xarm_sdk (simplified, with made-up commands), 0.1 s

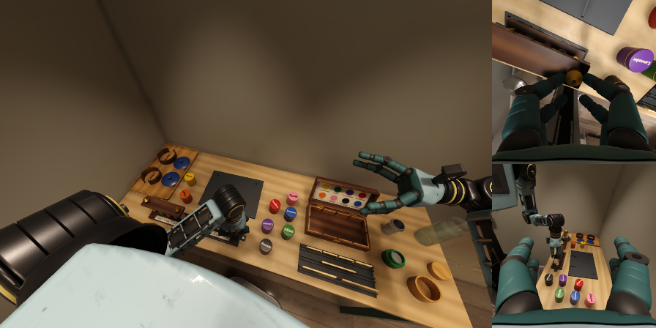R 446 -113 410, -26 96 -12, 95 28 15, 112, tips 19 -66 131, 19 66 131, -19 66 131, -19 -66 131. L 277 167 127, 0 0 -100, 56 -83 0, 22, tips 19 19 131, 19 -19 131, -19 -18 131, -19 16 130. Base. Camera 120 35 748, 56 30 -78, 47 -88 0
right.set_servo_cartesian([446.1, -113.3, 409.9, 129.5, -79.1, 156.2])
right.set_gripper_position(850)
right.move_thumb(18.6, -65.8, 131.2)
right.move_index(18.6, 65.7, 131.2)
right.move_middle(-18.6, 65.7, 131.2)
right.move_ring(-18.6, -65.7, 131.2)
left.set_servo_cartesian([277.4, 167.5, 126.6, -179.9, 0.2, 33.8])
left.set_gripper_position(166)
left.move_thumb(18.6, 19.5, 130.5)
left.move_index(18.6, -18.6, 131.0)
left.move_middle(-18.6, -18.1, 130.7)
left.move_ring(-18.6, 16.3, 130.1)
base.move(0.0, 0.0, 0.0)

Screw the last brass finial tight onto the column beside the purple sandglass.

right.set_servo_cartesian([446.3, -113.4, 409.9, 129.8, -79.1, 155.8])
left.set_servo_cartesian([276.6, 168.5, 127.3, -179.8, 0.3, 29.8])
left.set_gripper_position(27)
left.move_thumb(18.6, -2.5, 120.5)
left.move_index(18.6, 15.4, 112.0)
left.move_middle(-18.6, 13.9, 112.7)
left.move_ring(-18.6, -14.7, 112.1)
base.move(-0.1, 0.1, 0.0)
